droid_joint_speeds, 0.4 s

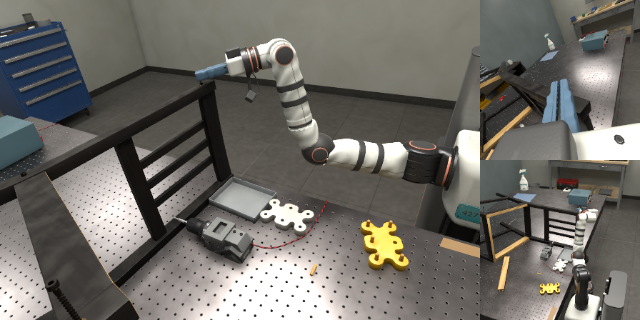R joints 101 64 72 8 -87 -5, 254 -702 353, 58 -80 -16, -81 -57 -11, 3. Torso joints 489. Camera 876 -182 627, -68 -47 -56, -51 86 -10

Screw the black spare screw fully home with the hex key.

[0.19, 0.04, -0.10, 0.25, -0.07, -0.20, 1.00, 0.000]
